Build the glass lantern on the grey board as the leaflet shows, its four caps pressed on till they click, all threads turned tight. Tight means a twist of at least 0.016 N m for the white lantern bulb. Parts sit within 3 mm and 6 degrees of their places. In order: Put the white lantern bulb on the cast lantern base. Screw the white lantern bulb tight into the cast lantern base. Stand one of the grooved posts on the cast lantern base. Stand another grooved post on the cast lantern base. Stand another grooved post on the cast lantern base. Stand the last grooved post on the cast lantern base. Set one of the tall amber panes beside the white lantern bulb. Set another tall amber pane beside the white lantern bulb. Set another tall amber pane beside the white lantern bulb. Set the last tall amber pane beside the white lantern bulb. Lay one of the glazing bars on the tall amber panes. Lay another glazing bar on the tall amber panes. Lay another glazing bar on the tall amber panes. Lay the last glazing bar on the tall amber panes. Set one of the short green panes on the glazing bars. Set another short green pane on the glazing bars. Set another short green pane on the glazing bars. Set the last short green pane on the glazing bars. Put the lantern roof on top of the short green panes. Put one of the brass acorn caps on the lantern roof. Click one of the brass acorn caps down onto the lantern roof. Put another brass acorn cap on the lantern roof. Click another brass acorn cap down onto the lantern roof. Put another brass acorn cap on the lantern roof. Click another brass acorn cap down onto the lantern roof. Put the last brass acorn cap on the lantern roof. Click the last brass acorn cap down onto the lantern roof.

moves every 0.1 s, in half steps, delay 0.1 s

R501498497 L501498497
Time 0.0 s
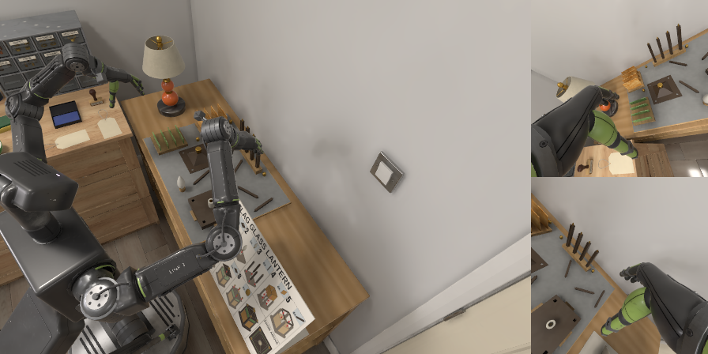C552 R492701430500600500571500571096t515488623i521606624m504606625r487607622l472604602e486692347 L388695487501600500429500430096t515512623i521394624m504394625r487393622l472396602e310693463

R501494497 L501494497
R498484497e500486500 L500484496e500486500
R498472497e500474500 L500470496e500472500
R500460496e500464500 L500458496e500464500
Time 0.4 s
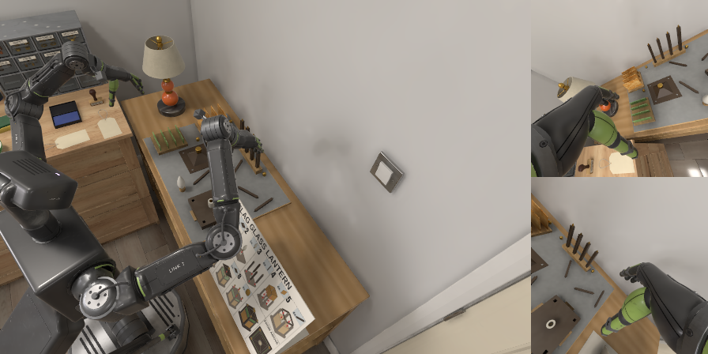C552 R492698430500600500571500571096t515488623i521606624m504606625r487607622l472604602e486691347 L388692487501600500429500430096t515512623i521394624m504394625r487393622l472396602e311691463

R501452497e497456502 L501450497e504458500
R501452497e498458504 L501454497e503460501
R501456497e499460503 L499456498e501460502
R499456498e500456500 L499454498e500458500
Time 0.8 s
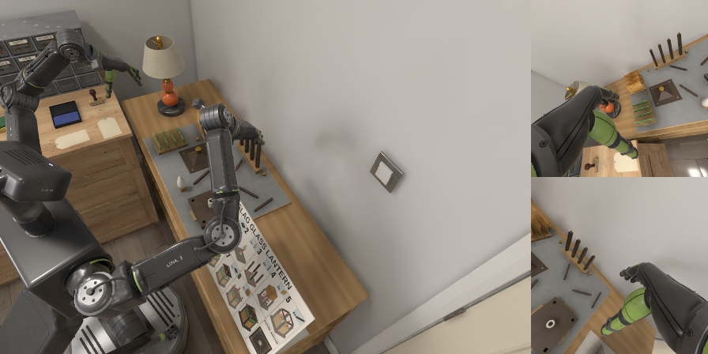C552 R492690430500600500571500571096t515488623i521606624m504606625r487607622l472604602e486682347 L388684487501600499429500430096t515512623i521394624m504394625r487393622l472396602e311683463

R498456497e500458500 L500454496e500458500
R500454496e500458500 L500454496e502456499
R500458496e500460500 L500458496e500460500
R500458496e500460500 L500456496e501460502
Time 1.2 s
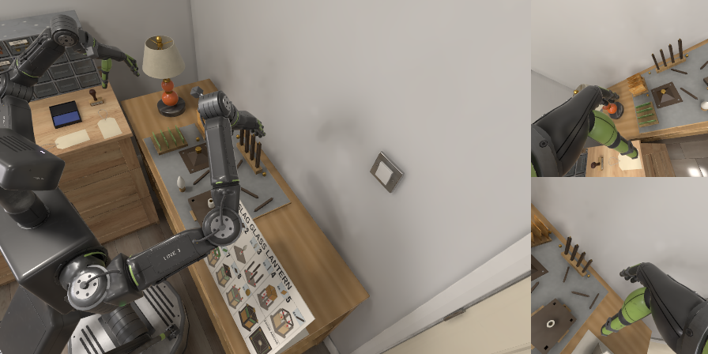C552 R492679430500600500571500571096t515488623i521606624m504606625r487607622l472604602e486672347 L388673487501600499429500430096t515512623i521394624m504394625r487393622l472396602e311673463

R501456497e501460502 L501456497e500458500
R501452497e498456501 L501454497e500456500
R500458496e500460500 L500456496e500460500
R500460496e500462500 L500458496e500462500
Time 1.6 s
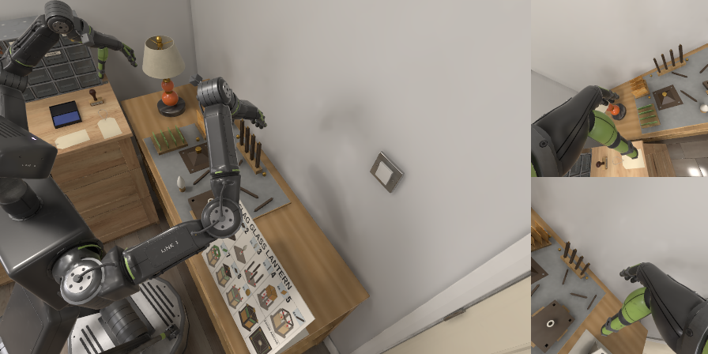C552 R492669430500600500571500571096t515488623i521606624m504606625r487607622l472604602e486663347 L388664487501600500429500430096t515512623i521394624m504394625r487393622l472396602e311663463

R500464496e500464500 L500462496e498462501
R500474496e503470498 L500472496e496468500
R501486497 L499486498
hold
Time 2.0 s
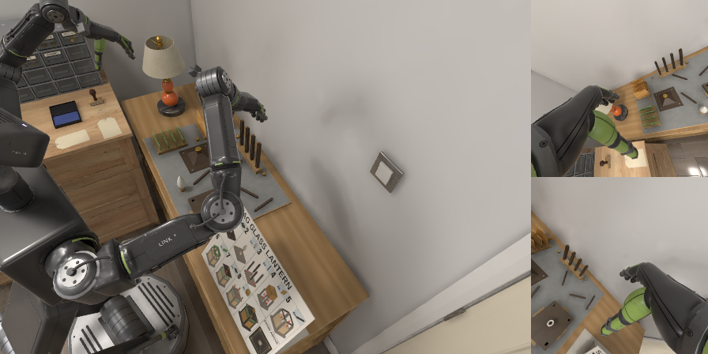C552 R492663430500600500571500571096t515488623i521606624m504606625r487607622l472604602e486655347 L388657487501600500429500430096t515512623i521394624m504394625r487393622l472396602e310655463

hold
hold
hold
hold
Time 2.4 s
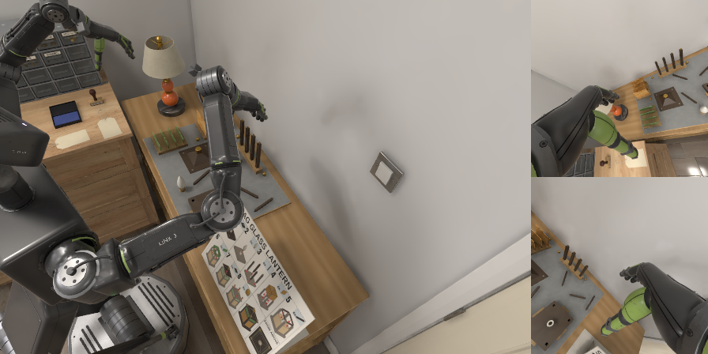C552 R492663430500600500571500571096t515488623i521606624m504606625r487607622l472604602e486655347 L388657487501600500429500430096t515512623i521394624m504394625r487393622l472396602e310655463

R500498496 B502505495
B508515486
L498500501 B515527475
B520538466
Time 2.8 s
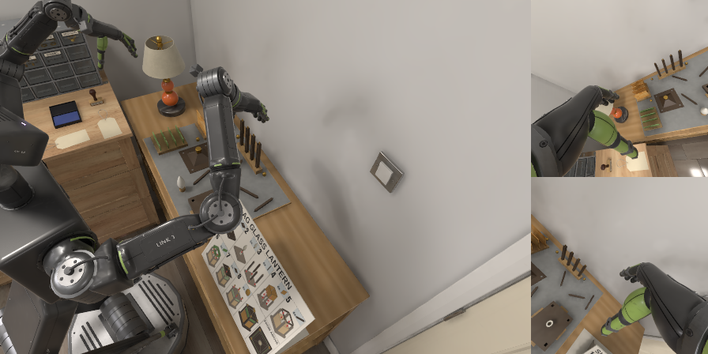C552 R494663429500600501573499569096t515488623i521606624m504606625r487607622l472604602e485655348 L391656489501600500427501432096t515512623i521394624m504394625r487393622l472396602e312655467

B524545459
B527549455
B526548455
B524545458
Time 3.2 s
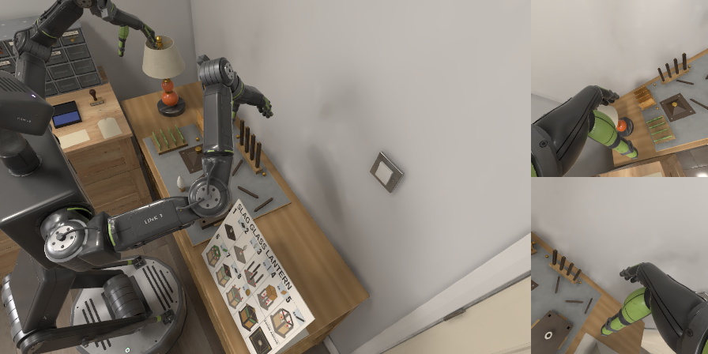C552 R497663438500600500581500559096t515488623i521606624m504606625r487607622l472604602e479655355 L403658510501600499419500442096t515512623i521394624m504394625r487393622l472396602e321655494

B521538464
B515528473
B509518483
hold
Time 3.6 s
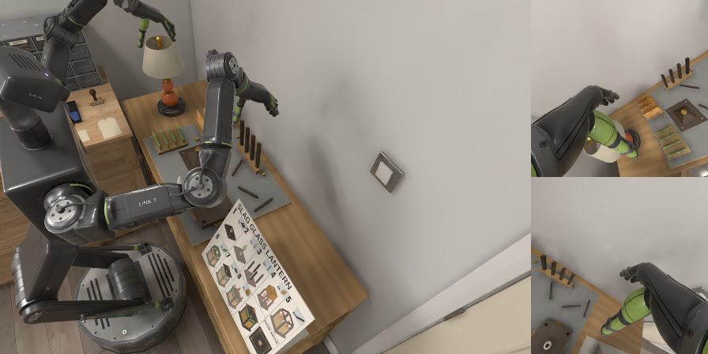C552 R501663441500600500586500550096t515488623i521606624m504606625r487607622l472604602e474655360 L415658523500600499413500451096t515512623i521394624m504394625r487393622l472396602e333655518

hold
hold
hold
hold
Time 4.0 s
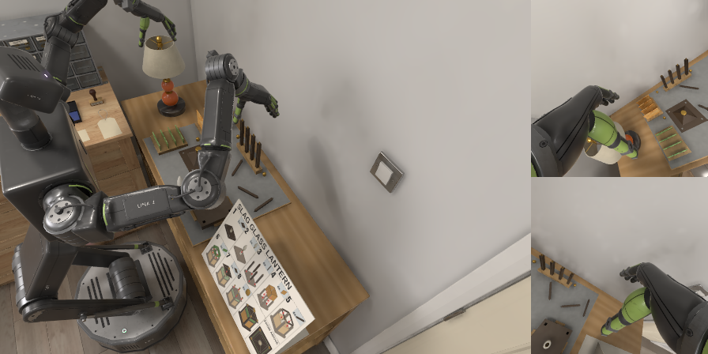C552 R501663439500600500587500550096t515488623i521606624m504606625r487607622l472604602e474655361 L415656521501600500413500451096t515512623i521394624m504394625r487393622l472396602e334655520

hold
hold
hold
hold
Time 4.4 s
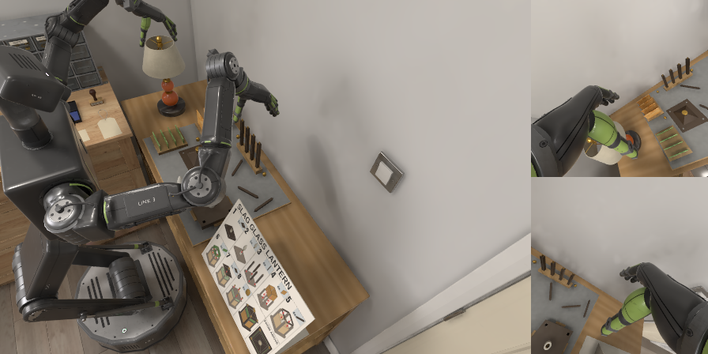C552 R501663441500600500587500550096t515488623i521606624m504606625r487607622l472604602e474655362 L415657523500600499413500451096t515512623i521394624m504394625r487393622l472396602e334655520

hold
hold
Rr500497501
Ri501500500m501500500r500476499l501488505
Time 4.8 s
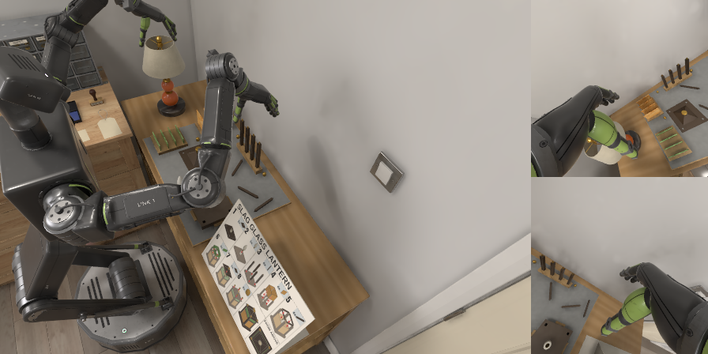C552 R501663440500600500587500550096t515488623i521606624m504606625r487607622l472604602e474655362 L415657522501600499413500451096t515512623i521394624m504394625r487393622l472396602e334655520

Ri502500500m502500500r501442481l505457504
Rr502440455l507437481
R499498496i502500500r502462451l505450456
Rr501489467l503477458
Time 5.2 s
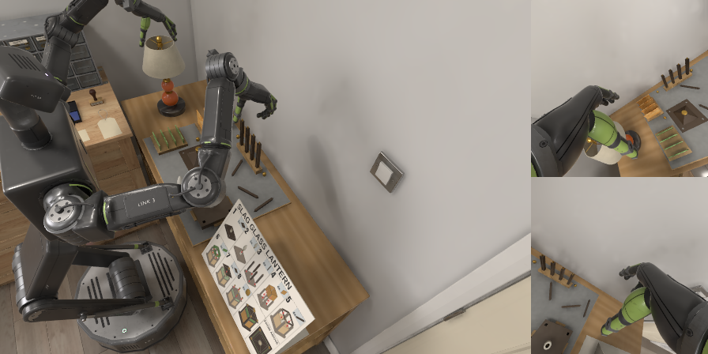C552 R501663440500600500587500550096t515488623i523605624m506606625r489544591l477548597e474655362 L415657522501600499413500451096t515512623i521394624m504394625r487393622l472396602e334655520

Rr501499488
Rr501500498l500501491
R494498497500498500500t500508501i500489501m500492500r500500495l500501495
R479498498500492500500t500512501i500485501m500488500r500500496
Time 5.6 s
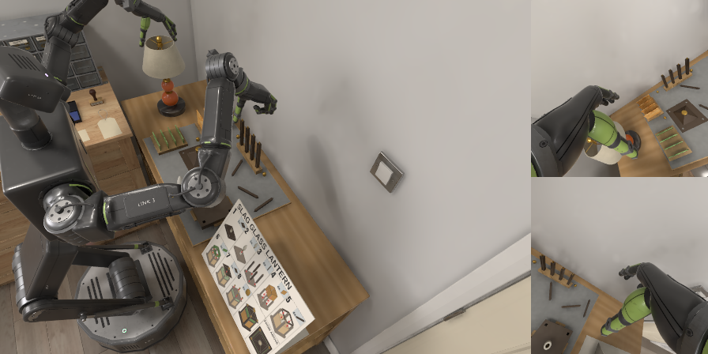C552 R501663440500600500586500550096t515488623i524605624m506606625r490540570l478538562e474655362 L415657522501600499413500451096t515512623i521394624m504394625r487393622l472396602e334655520

R459500501500482500500t500513501i500487500m500488500
R429508505500468500500t500512500i500489500m500488500
R407518508501458501500t500513500i500488500m500488500
R397528509501452501500t500513500i500488500m500488500
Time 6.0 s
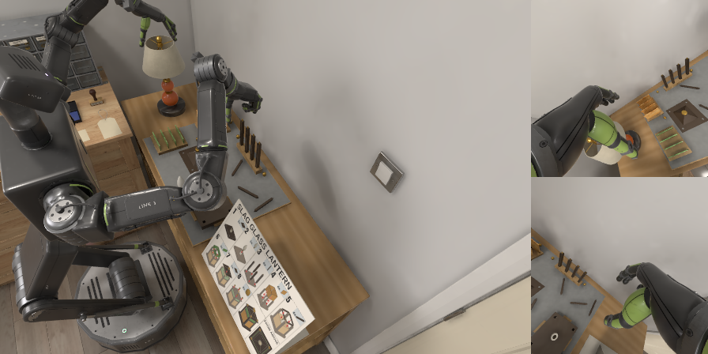C552 R489665442501600500576500565070t515504624i524587625m506590625r490540567l478539559e474656360 L415657522501600499413500451096t515512623i521394624m504394625r487393622l472396602e334655520

R394538509500452500500t500510500i500495500m500489500
R397550509501454501500t500504500i500497500m501495500
R402560509501456501500t500503500m501496500
R411570509501458501500t500502500i500496500r500500499 L500498497
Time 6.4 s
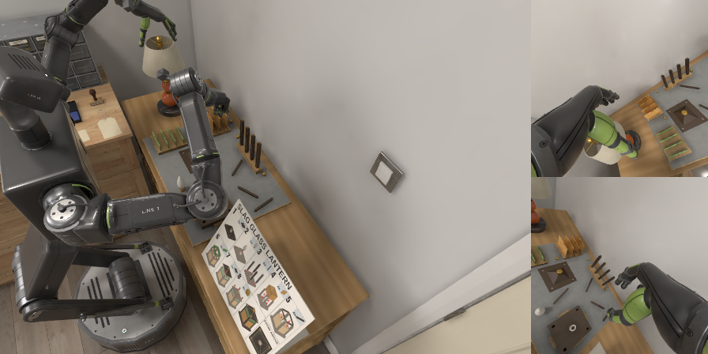C552 R469673444501600501552499586049t515515624i524579625m506579625r490540567l478539559e476663359 L415657522501600499413500451096t515512623i521394624m504394625r487393622l472396602e334655520

R418578508501462501500t500499500i500499500
R426586505499466501500t500501500e500566508
R435594505499470501500
R443598505501476501500t500501500
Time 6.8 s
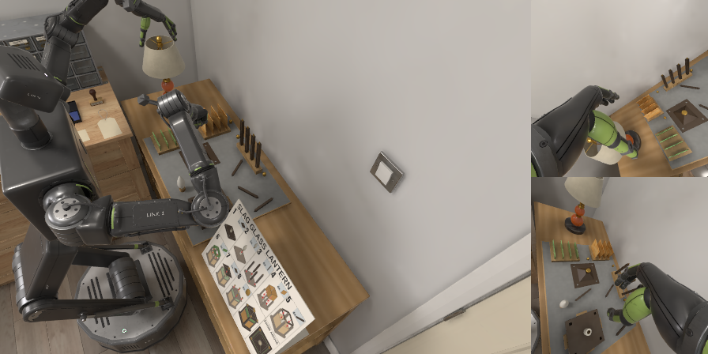C552 R449693447500600501522499598046t515516624i524577625m507577625r490540566l478539559e477675360 L415657522501600499413500451096t515512623i521394624m504394625r487393622l472396602e334655520

R450602504501478501500
R458606503500482500500
R466608503500486500500
R473610501501488501500
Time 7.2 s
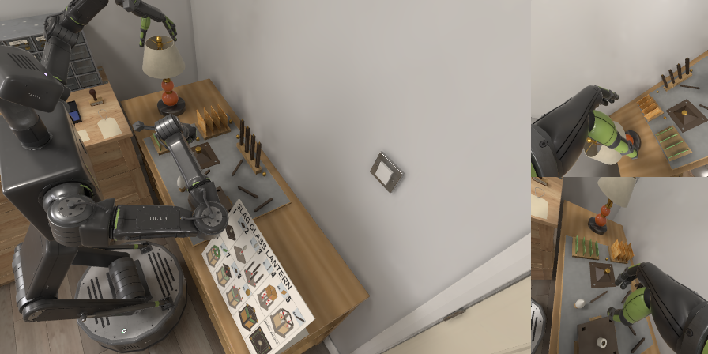C552 R439716448500600501507499600046t515516624i524577625m507577625r490540566l478539559e475690360 L415657522501600499413500451096t515512623i521394624m504394625r487393622l472396602e334655520

R482610499503492500500
R487608499501494499500
R493598499
R496572499500498500500e483544489
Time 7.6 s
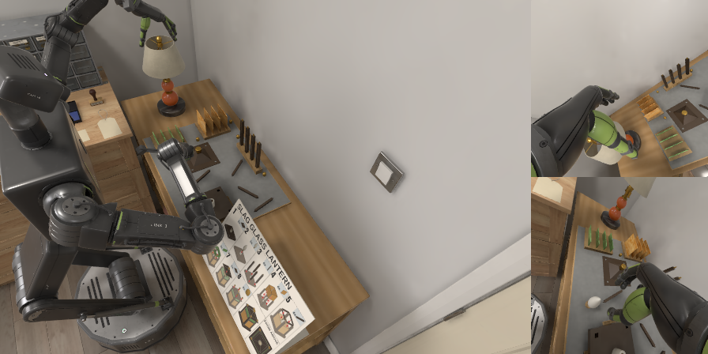C552 R435741449500600501500499600046t515516624i524577625m507577625r490540566l478539559e471703357 L415657522501600499413500451096t515512623i521394624m504394625r487393622l472396602e334655520

R497542497
R500516497
R500502497
hold
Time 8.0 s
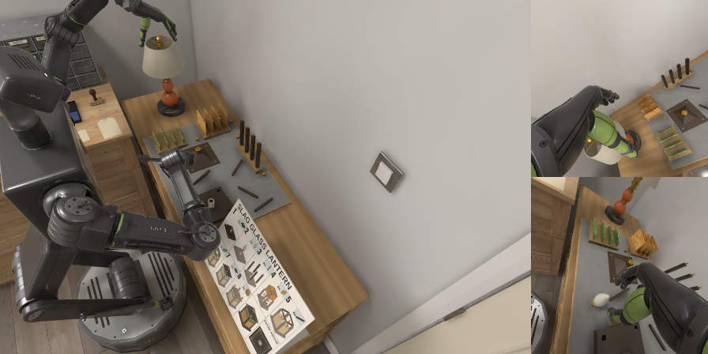C552 R435749449500600501500499600046t515516624i524577625m507577625r490540566l478539559e469710355 L415657522501600499413500451096t515512623i521394624m504394625r487393622l472396602e334655520

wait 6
R499496496
hold
R500496497
hold
hold
R494510497
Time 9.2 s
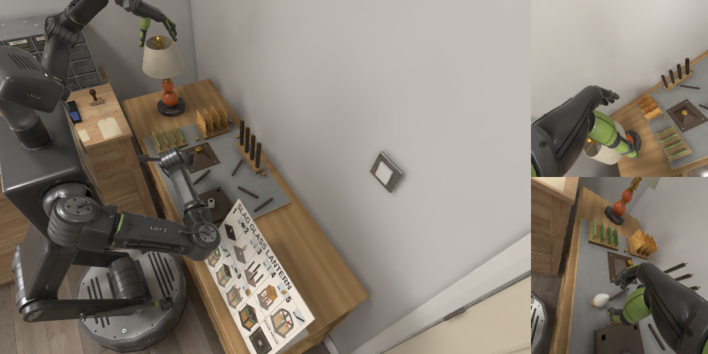C552 R435749449500600501500499600046t515516624i524577625m507577625r490540566l478539559e469710355 L415657522501600499413500451096t515512623i521394624m504394625r487393622l472396602e334655520

R487524499
R487536499
R492542497
R496544496
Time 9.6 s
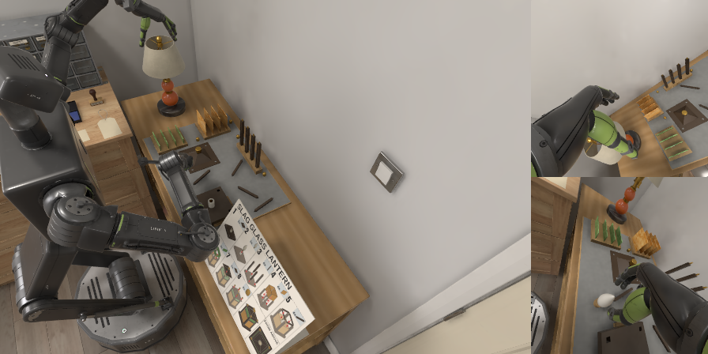C552 R433754449500600501500499600046t515516624i524577625m507577625r490540566l478539559e467712355 L415657522501600499413500451096t515512623i521394624m504394625r487393622l472396602e334655520

R497542497
R500536497
R499528499
R500516497
